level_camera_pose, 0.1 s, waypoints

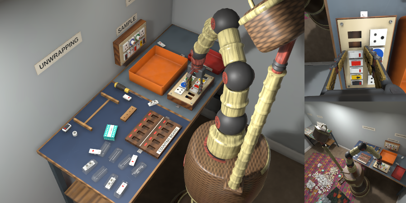R 242 1406 1345, 0 100 0, -83 0 56, 56. Base. Camera 1474, 0 75 66, 100 0 0
R560852586500600500417500556056 B500500500

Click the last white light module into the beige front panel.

R556838586500600500408500538057 B500501500
